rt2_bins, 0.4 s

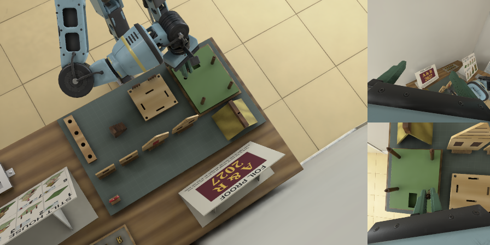R 415 -153 92, 35 2 -94, 7 -100 0, 11. L 461 44 522, 65 -75 -15, -76 -62 -19, 110. Base. Camera 725 -606 1310, -15 25 -96, 70 71 8

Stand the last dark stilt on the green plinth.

0 128 129 126 128 128 128 255 128 128 128 128 128 128 0 128 128 128
